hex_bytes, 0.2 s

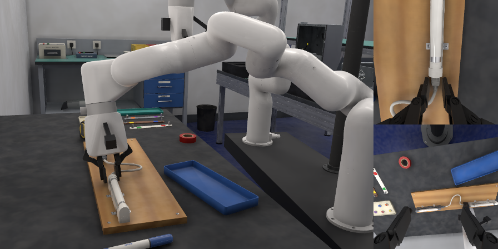R -18 116 1160, 0 100 0, 20 0 -98, 89. L -183 385 916, 16 96 -22, -94 8 -34, 24. Camera 1231, 1 27 96, 100 -4 0

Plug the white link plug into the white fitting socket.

8008008008008008000008138017D4800800800B17
